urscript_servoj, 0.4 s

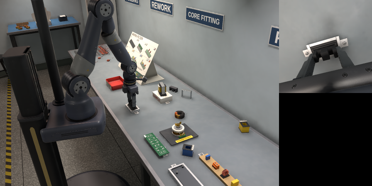R joints -24 34 120 0 26 9, 335 126 45, 0 0 -100, 26 -97 0, 54. Torso joints 529. Base. Camera 199 -1130 771, 13 87 -47, 98 -17 -6
servoj([-0.4259, 0.5913, 2.0893, 0.0033, 0.4552, 0.1646])
rq_move(129)
set_torso([0.529])
set_base([0.000, 0.000, 0.0000])

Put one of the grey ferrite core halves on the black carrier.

servoj([-0.4315, 0.5974, 2.0863, 0.0042, 0.4520, 0.1699])
rq_move(152)
set_base([0.000, 0.000, 0.0003])
